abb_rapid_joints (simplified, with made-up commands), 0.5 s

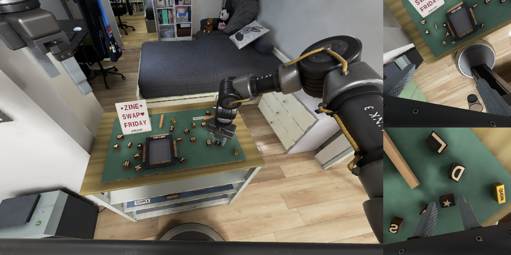R joints 98 9 -127 90 -55 7 16, 534 -121 41, 0 0 -100, -43 -90 0, 38. L joints 156 33 -125 115 -75 50 131, 410 270 449, 0 0 -100, -52 -86 0, 110. Torso joints 684. Camera 127 1 631, 64 1 -77, 1 -100 0
T_ROB_R: MoveAbsJ [97.5,9.5,-126.6,90.2,-54.6,7.4,16.1], v10, fine, tool0;
T_ROB_R: g_MoveTo 37.8;
T_ROB_L: MoveAbsJ [156.2,32.9,-124.5,115.2,-75.1,50.4,130.9], v10, fine, tool0;
T_ROB_L: g_MoveTo 110.0;
Set_torso [684.5];

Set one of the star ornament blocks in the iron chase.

T_ROB_R: MoveAbsJ [96.8,9.4,-126.8,89.8,-54.3,7.0,15.9], v20, fine, tool0;
T_ROB_R: g_MoveTo 13.8;
